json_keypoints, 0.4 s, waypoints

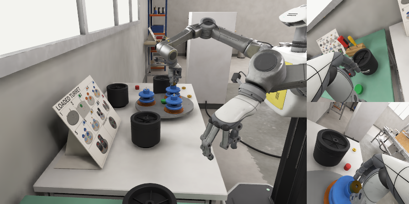R 605 -302 150, 0 0 -100, -44 -90 0, 33, tips 15 26 134, 25 75 135, 7 75 135, -11 43 70. L 502 550 234, 0 0 -100, -84 -54 0, 71, tips 12 -8 134, 26 -94 135, 7 -94 136, -11 -44 71. Base. Camera 651 1055 568, 6 -92 -38, -100 -6 0
{"right": {"points": [605.3, -302.0, 269.9, 616.8, -278.2, 149.8, 593.5, -325.9, 149.9], "thumb": [14.5, 25.9, 134.2], "index": [25.2, 75.4, 135.4], "middle": [6.6, 75.1, 135.1], "ring": [-11.0, 43.5, 70.4]}, "left": {"points": [502.5, 549.8, 354.3, 464.4, 525.3, 234.3, 540.5, 574.5, 234.3], "thumb": [11.5, -7.5, 133.9], "index": [26.0, -94.3, 135.1], "middle": [6.9, -94.3, 135.6], "ring": [-10.7, -43.9, 70.8]}, "base": [0.0, 0.0, 0.000]}

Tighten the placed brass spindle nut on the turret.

{"right": {"points": [605.6, -301.7, 270.4, 599.3, -276.2, 150.4, 611.5, -327.7, 150.5], "thumb": [14.6, 25.7, 134.2], "index": [25.2, 75.3, 135.4], "middle": [6.6, 75.0, 135.1], "ring": [-11.3, 43.2, 70.5]}, "left": {"points": [502.1, 549.7, 354.6, 463.8, 525.2, 234.6, 540.2, 574.5, 234.7], "thumb": [11.4, -7.6, 133.8], "index": [26.0, -94.5, 135.1], "middle": [6.9, -94.4, 135.5], "ring": [-10.7, -44.0, 70.2]}}
